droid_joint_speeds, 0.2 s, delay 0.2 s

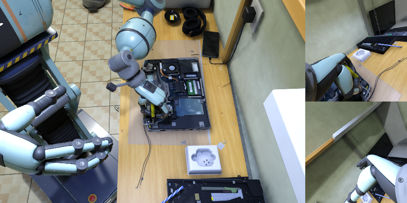R joints 63 36 -30 127 -118 72 -74, 506 -38 492, 7 94 -32, 99 -10 -8, 96, tips 15 -12 123, 21 106 124, 4 106 125, -13 107 122. L joints 22 56 -54 138 6 -86 91, 430 220 77, 18 -12 -98, -92 -37 -12, 6, tips 18 -31 106, 18 -62 108, 7 -44 74, -10 -40 66. Torso joints 488. Camera 707 -103 814, -36 41 -84, 74 67 1

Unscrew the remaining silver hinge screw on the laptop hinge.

[0.00, -0.01, -0.01, 0.00, -0.01, 0.00, 0.01, 0.00, 0.000, 0.000, 0.000, 0.000, 0.000, 0.000, 0.000, 0.000, 0.000, 0.000, 0.000, 0.000, 0.35, 0.40, -0.20, -0.40, 1.20, 1.38, -1.53, 0.94, 0.000, 0.000, 0.000, 0.000, 0.000, 0.000, 0.000, 0.000, 0.000, 0.000, 0.000, 0.000, 0.001]
